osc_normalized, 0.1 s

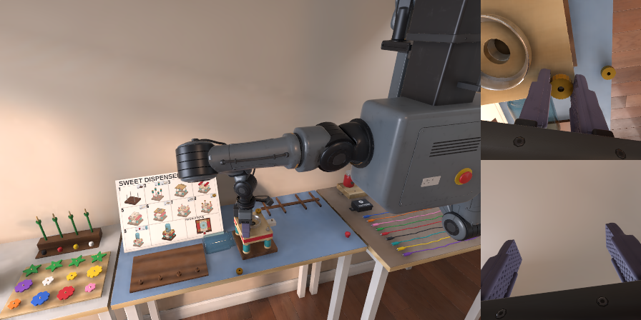R 513 -245 473, 95 6 30, 10 87 -49, 94. L 257 419 124, 0 0 -100, -95 30 0, 25. Base. Camera -555 608 845, 88 -19 -44, -22 -98 -2

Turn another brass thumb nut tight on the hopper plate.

[0.000, 0.000, 0.000, 0.000, 0.000, 0.000, -1.00, 0.000, 0.000, 0.000, 0.000, 0.000, 0.000, 0.17, 0.000, 0.000, 0.000]
